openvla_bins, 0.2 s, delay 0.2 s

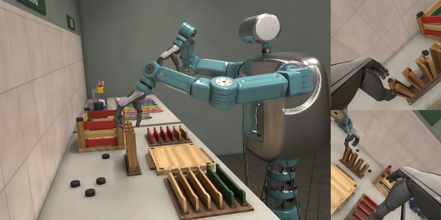R 15 -171 1568, 5 98 19, -98 8 -15, 96, tips 15 -12 123, 21 106 124, 4 106 125. L -137 55 1268, 6 98 19, 98 -9 15, 43, tips 15 -18 124, 21 -75 125, 4 -76 125. Base. Camera 1338, -5 -98 -19

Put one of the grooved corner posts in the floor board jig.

128 128 128 128 128 128 255 128 128 128 128 128 128 128 128 128 128 128 128 128 128 128 118 128 128 128 128 128 128 128 128 128 128 128 128
